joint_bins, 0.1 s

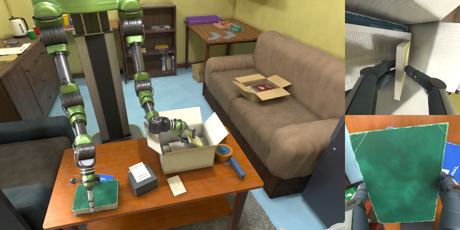R joints -2 33 49 -15 -44 -156, 722 -214 41, 0 0 -100, -97 24 0, 126, tips 0 -82 142, 12 80 144, -12 79 144. L joints -7 24 65 -79 -84 -90, 651 349 142, 14 62 -77, 16 76 63, 10, tips 0 13 143, 12 -14 145, -12 -14 145. Torso joints 460. Base. Camera 1460 -109 956, -75 32 -58, 40 92 -2

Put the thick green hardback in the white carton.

128 128 128 128 128 128 255 128 138 131 128 122 129 128 120 130 128 128 129 133 128 127 51 128 133 129 128 123 128 128 123 128 128 128 128 128
